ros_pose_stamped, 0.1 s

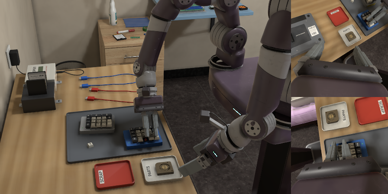R 399 -39 55, 8 60 -80, 99 -13 0, 19. L 367 219 137, 49 -47 -73, -72 -70 -3, 94. Base. Camera 716 924 791, -25 -82 -51, -95 30 0
right_pose: {position: {x: 0.3991, y: -0.0391, z: 0.0546}, orientation: {x: -0.712, y: -0.626, z: -0.240, w: 0.208}}
right_gripper: {position: 0.0192}
left_pose: {position: {x: 0.3672, y: 0.2192, z: 0.1374}, orientation: {x: 0.855, y: -0.367, z: 0.343, w: 0.128}}
left_gripper: {position: 0.0940}
base: {forward: 0.0000, left: 0.0000, turn_left: 0.000}

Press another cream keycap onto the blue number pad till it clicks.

right_pose: {position: {x: 0.3994, y: -0.0375, z: 0.0587}, orientation: {x: -0.712, y: -0.626, z: -0.241, w: 0.208}}
right_gripper: {position: 0.0292}
left_pose: {position: {x: 0.3672, y: 0.2192, z: 0.1374}, orientation: {x: 0.855, y: -0.368, z: 0.343, w: 0.128}}
